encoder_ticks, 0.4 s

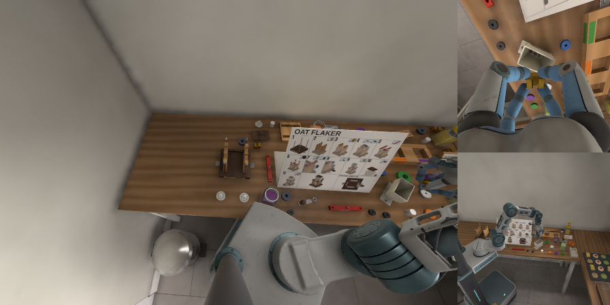R joints 45 -21 24 95 4 57 3, 554 -307 169, 3 -5 -100, 86 -51 6, 26, tips 0 -21 156, 23 0 156, 0 24 157, -24 0 157. Torso joints 585. Base. Head 34 62. Camera -6 199 758, 39 26 -88, 56 -83 0
2563,1813,2325,3133,2092,2700,2080,26,0,-21,156,23,0,156,0,24,157,-24,0,157,585,0,0,2048,2434,2753

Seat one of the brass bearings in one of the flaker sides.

2520,1732,2139,3397,2111,2625,2171,11,0,-2,146,-5,0,139,0,-7,139,7,0,139,585,0,0,2048,2434,2752
